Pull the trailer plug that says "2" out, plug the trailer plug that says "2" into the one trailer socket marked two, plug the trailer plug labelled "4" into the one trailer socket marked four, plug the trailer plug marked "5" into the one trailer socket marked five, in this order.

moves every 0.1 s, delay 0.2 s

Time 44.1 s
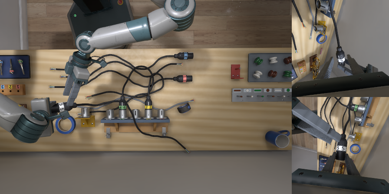C593 R400699230478597511505512401037e349633277 L413701236454540421548436440057e525666316

L490507484499500501500
L492506488
L495504492
L497501497
hold
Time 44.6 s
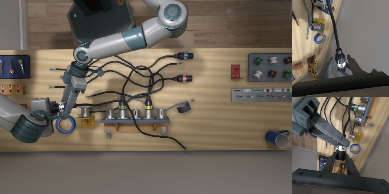C593 R400699230478597511505512401037e349633277 L410704229454539421548436440057e520670311

hold
L500499501500500500460
L500499501500500500460
L500499501500500500460
L500499502500500500490
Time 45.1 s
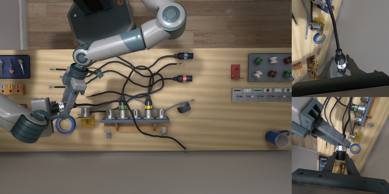C593 R400699230478597511505512401037e349633277 L409704228453539421548436440041e520670311

L500499502500500500490
L500499502500500500490
hold
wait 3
R500499501500500500515
hold
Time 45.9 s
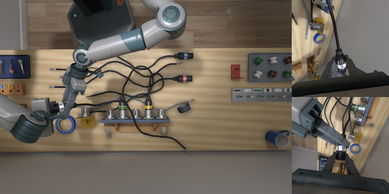C593 R400699230478597511505512401037e349633277 L409705228454539421548436440040e520670311

hold
hold
R500496501
R501490501
R504481500e513496503
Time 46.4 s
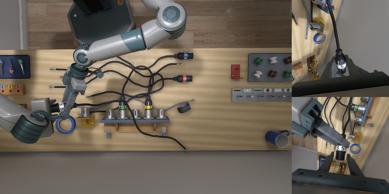C593 R401698230478597511505512401052e349633277 L409705229453539421548436440040e520670311

R507470499
R509461497 L500498503501499501500
R510454497 L501499506503496504500
R502456494500496499500 L502499510506493507500
R489465490500490497500 L503500515509489511500
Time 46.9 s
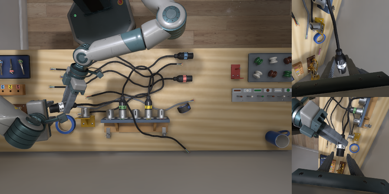C593 R403686229478597511505512401052e356630280 L409704229454539421549437440040e520670311

R474477486500485496500 L504500518511487514500
R464488484500481495500 L504501519512486515500
R459495483499479495523e467502498 L504502519513486515500
R459499483499478494500e464502498 L506504519513485515500
R459500484500478494500 L507504519514485515500
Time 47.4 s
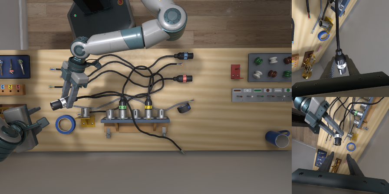C593 R394677223482598507526511404064e350629280 L411705235460543419570457442040e520674310

R459500484500479494500 L509505518514485515500
R460499484500479495500 L510507517514486514500
R461499485500480495500 L512510516515486514500
R466499487500482496500 L515513515516486513500
R473500490500486496500 L518515513516486513500
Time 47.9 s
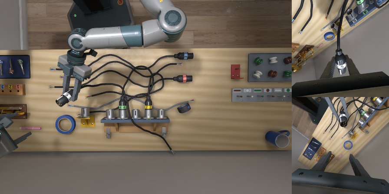C593 R375677215490599502558508419075e334631280 L415709243467552421588487454040e521678310

R482500494499490498500 L522519510517487512500
R491499497 L527524507518488511500
L533530503519489510500
L538537499520490508500
R501499502500500500500 L541543496522492507500
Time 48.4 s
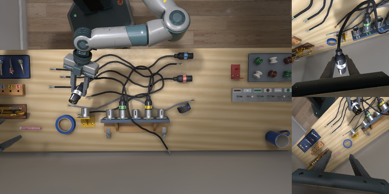C593 R369677212493600501567505426075e328633280 L424717246470564429594509469040e526683313

L541549494523493506500
L537553493523493506500
L531556493523493505500e507522505
L523558494522494505500e500523500
L514558495521494504500
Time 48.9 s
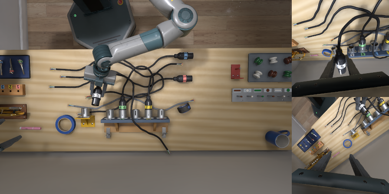C593 R369677212493600501567505426075e328633280 L441740242470582452595527486040e534692318

L507557495519495504500
L504556495517495503500
L502551496514496503500
L501544496509497502500
L500536496
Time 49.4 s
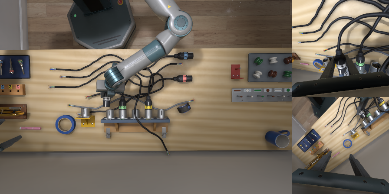C593 R369677212493600501567505426075e328633280 L444762240468590471594533498040e530703316

L500528496
L500519497
L501510499
hold
hold
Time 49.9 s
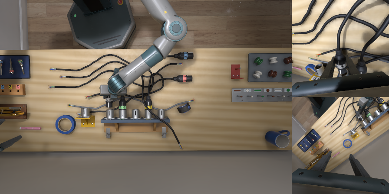C593 R369677212493600501567506426075e328633280 L444774238467591474594534501040e527710315

L500499501
hold
hold
hold
R501498502
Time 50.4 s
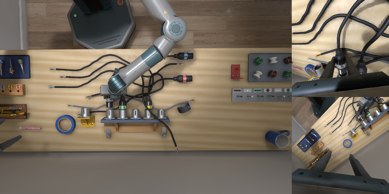C593 R370677212493600501566506426075e328633280 L444774238467591474594534501040e527710315

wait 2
R501499502 L501498497
L502498493499500501500
L501498490
L501499489
L500499490
L500499491
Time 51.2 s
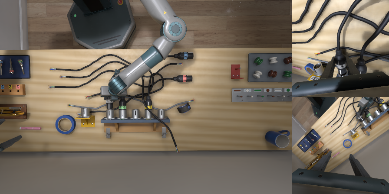C593 R370677212493600501567505426075e328633280 L444774235467590473594535500040e526710314

L500498494
L500498497
hold
hold
hold
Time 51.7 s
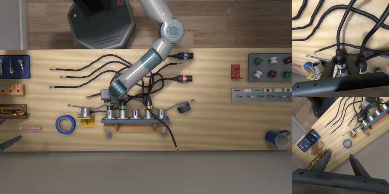C593 R370677212493600501567506426075e328633280 L444774232467590473594535500040e525710313

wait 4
L500497496499499500500
L500497491498499500500
L500497486
L500497483497499500500
L500497481496499500500
L501497479495498500500
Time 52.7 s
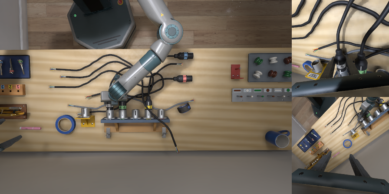C593 R370677212493600501567505426075e328633280 L444774229467591473594534501040e523710311

L501497478494498500500
L501497476493498500500
L501497477
L501497481494498500490
L501497483495498500460
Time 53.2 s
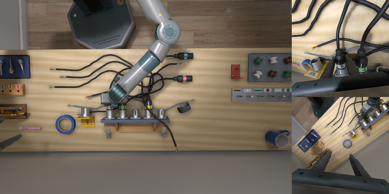C593 R370677213492600500567505426075e329634279 L444774226467590471594535500041e521711310

hold
hold
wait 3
L500497492497499500500
L500497497499500500500
L500497502501501500500
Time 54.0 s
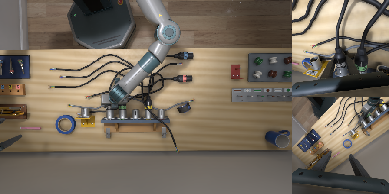C593 R370677213492600500567505426075e329634279 L444774225467590471594535500040e520711310

L500497506503501500500
L500497506
hold
L499497506
hold
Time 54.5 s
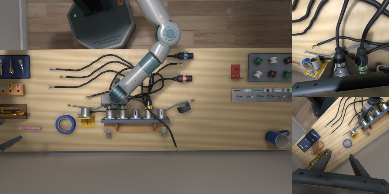C593 R370677211492600501566506425075e328633279 L444774225466590472594535500040e521710310

hold
hold
L500498502500500500500
hold
hold
